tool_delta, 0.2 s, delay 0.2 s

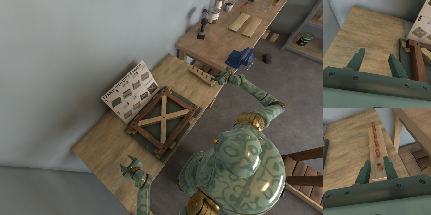R 382 972 756, -59 55 59, 71 0 70, 33. L -265 915 98, -65 58 50, 61 0 79, 60. Base. Camera 1912, -5 89 45, 100 5 0

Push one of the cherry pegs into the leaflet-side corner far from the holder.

R483502522500500501500 L500500500 B500500500
